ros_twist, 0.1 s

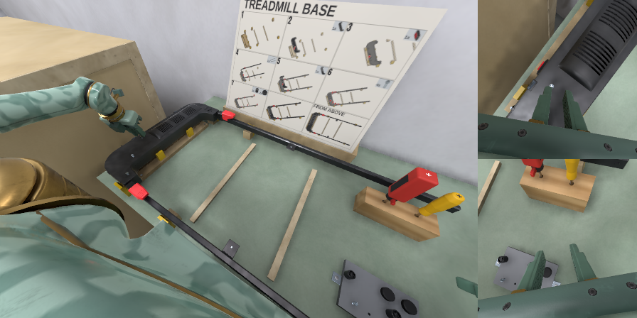R 404 -354 153, 43 24 -87, 51 -86 1, 40. L 349 646 126, 29 12 -95, 41 -91 1, 20. Base. Head 32 50. Camera 146 41 552, 54 34 -77, 53 -85 0

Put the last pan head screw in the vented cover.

right_twist: {linear: {x: 0.000, y: 0.000, z: 0.000}, angular: {x: 0.00, y: 0.00, z: 0.00}}
right_gripper: {position: 0.040}
left_twist: {linear: {x: 0.020, y: -0.183, z: 0.043}, angular: {x: 0.00, y: 0.00, z: 0.00}}
left_gripper: {position: 0.020}
cmd_vel: {linear: {x: 0.000, y: 0.000}, angular: {z: 0.00}}
head: {pan: 0.00, tilt: 0.00}
